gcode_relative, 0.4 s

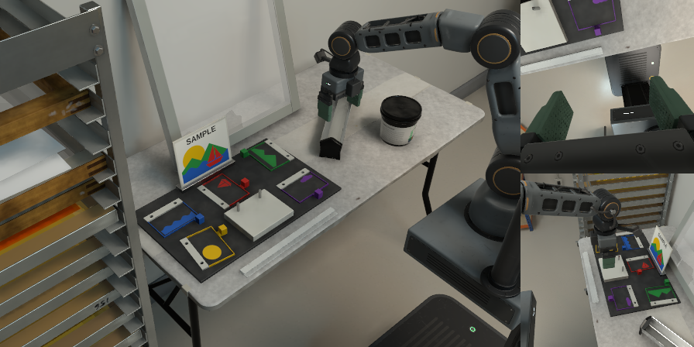R 472 154 316, 0 0 -100, 0 -100 0, 94. Base. Camera -385 1154 1206, 58 -50 -65, -65 -76 1

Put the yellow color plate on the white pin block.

M100 (base) 11.5 0.0 0.5
